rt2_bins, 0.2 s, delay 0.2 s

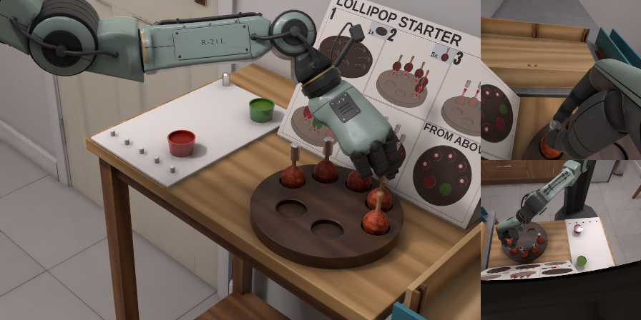R 437 -758 944, 33 -29 -90, -67 -74 0, 4, tips 20 38 149, 21 70 150, 8 53 80, -13 50 71. Camera -548 -942 1602, 76 34 -56, 42 -91 2

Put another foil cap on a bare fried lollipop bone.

0 128 128 127 128 128 128 243 127 127 128 128 130 128 128 128 128 128 128 128
